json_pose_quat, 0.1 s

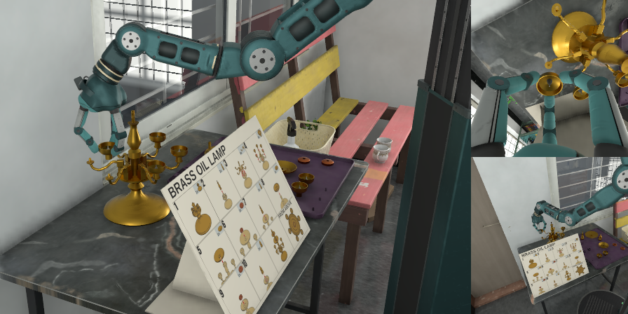R 655 -76 212, -3 -4 -100, -100 -8 3, 36, tips 0 -26 152, 22 13 152, -24 14 152. Base. Camera 594 1164 718, -16 -90 -40, -99 17 3
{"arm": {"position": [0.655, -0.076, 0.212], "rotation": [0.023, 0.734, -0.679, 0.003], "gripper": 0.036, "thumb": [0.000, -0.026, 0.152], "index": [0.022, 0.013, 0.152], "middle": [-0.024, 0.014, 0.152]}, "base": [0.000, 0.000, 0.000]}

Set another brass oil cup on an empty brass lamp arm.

{"arm": {"position": [0.656, -0.077, 0.197], "rotation": [0.022, 0.734, -0.678, 0.004], "gripper": 0.021, "thumb": [0.000, -0.018, 0.149], "index": [0.015, 0.007, 0.149], "middle": [-0.016, 0.006, 0.148]}}
